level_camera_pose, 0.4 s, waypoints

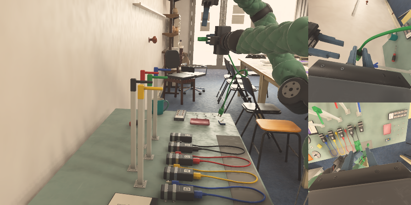R 213 -24 1286, -9 100 2, 14 -1 99, 36. L 236 42 1274, -36 0 93, 0 100 1, 17. Camera 525, 0 25 97, 100 -2 0
R553494571491600502514499599036 L559510569464500593500600501017

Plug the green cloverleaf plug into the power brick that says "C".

R553494571491600502514500599036 L559510570467500594500600500000
